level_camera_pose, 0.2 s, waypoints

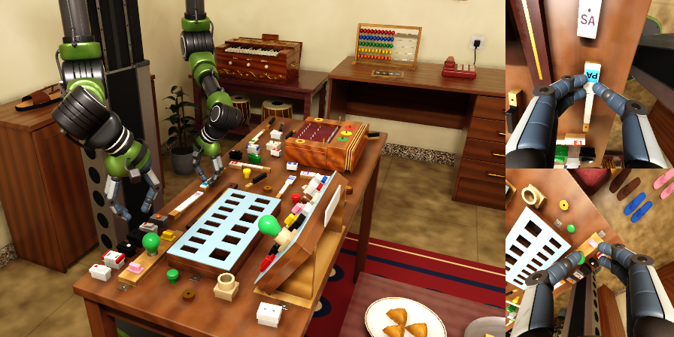R -246 491 782, 0 100 0, -87 0 -49, 24, tips 0 -21 145, 12 20 147, -12 20 147. L -147 679 1269, 0 100 0, -91 0 42, 7, tips 0 13 145, 12 -12 146, -12 -12 146. Base. Camera 1511, 0 45 89, 100 0 0
R438623445500600500413500451024t500500500i500500500m500500500 L463670567500600500409500542007t500500500i500500500m500500500 B500500500

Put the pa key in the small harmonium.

L463670567500600500409500542000t500498500i500502500m500502500
